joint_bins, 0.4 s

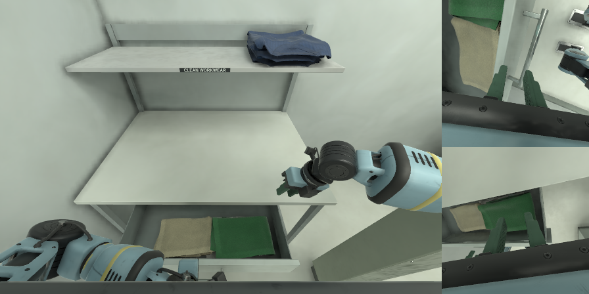R joints 86 60 -85 122 74 -68 63, 422 -215 945, 18 25 -95, 1 -97 -26, 31. L joints 61 27 -107 132 18 -98 19, 223 84 794, 33 0 -94, -94 -1 -33, 28. Torso joints 487. Base. Head 0 43. Camera 136 0 1416, 73 0 -68, 0 -100 0

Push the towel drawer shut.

128 128 128 128 128 128 128 72 121 124 119 114 119 138 132 65 128 128 128 128 128 128
